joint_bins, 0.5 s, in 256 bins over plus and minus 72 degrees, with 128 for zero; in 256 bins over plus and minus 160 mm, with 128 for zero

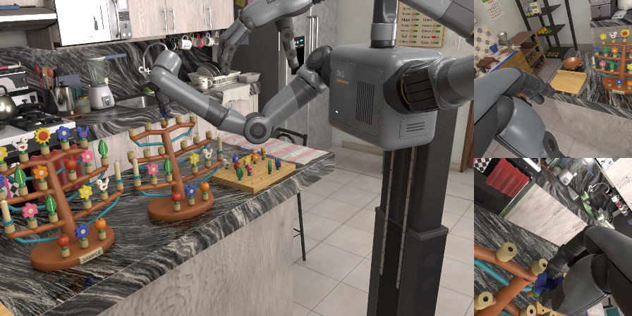R joints 44 12 27 81 -52 -106 44, 538 -526 372, -15 -12 -98, 5 -99 12, 4, tips 16 31 124, 25 59 125, 6 45 67, -13 41 59. L joints 78 100 -40 106 119 -73 27, 531 277 641, -2 -34 -94, -96 26 -7, 96, tips 17 13 122, 29 -106 123, 6 -107 125, -18 -107 121. Torso joints 885. Base. Camera 836 969 743, -33 -88 -35, -93 36 -3

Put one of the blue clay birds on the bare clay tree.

157 134 123 72 131 137 156 0 128 128 128 128 128 128 128 128 128 128 128 128 128 128 128 128 128 128 128 255 128 128 128 128 128 128 128 128 128 128 128 128 128 128 128 128
